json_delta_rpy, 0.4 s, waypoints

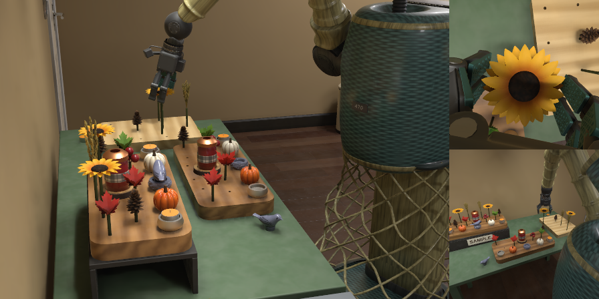R 616 -472 217, 17 -22 -96, -75 -67 2, 89. Camera 1636 1153 746, -58 -73 -35, -78 62 0

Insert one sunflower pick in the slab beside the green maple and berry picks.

{"arm": {"position": {"x": 8.3, "y": 142.8, "z": -11.8}, "rotation": {"roll": 0.9, "pitch": -0.3, "yaw": 23.1}, "grip": 0.71}}
